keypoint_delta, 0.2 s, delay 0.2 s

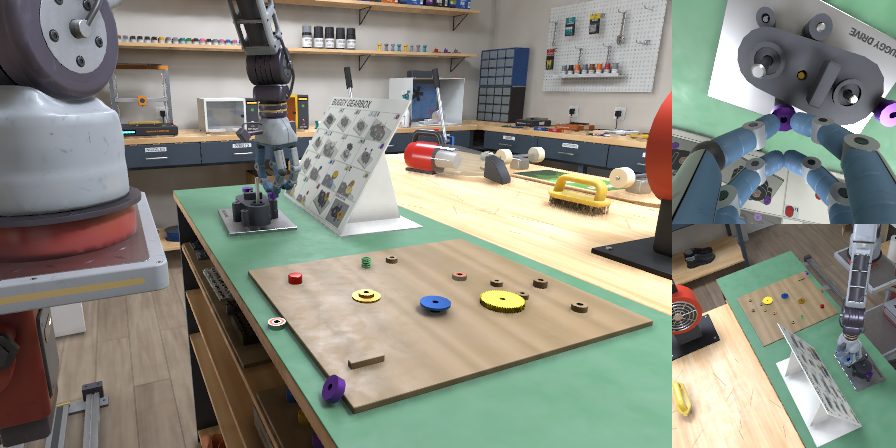R -125 208 1062, 4 100 7, -68 -3 73, 8, tips 18 -11 147, 18 13 148, -18 5 146, -18 -7 146. Base. Camera 289, 0 27 96, 100 0 0

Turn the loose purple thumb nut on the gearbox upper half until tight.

R498502494488500483533500482t501521489i500469484m500476485r500524486
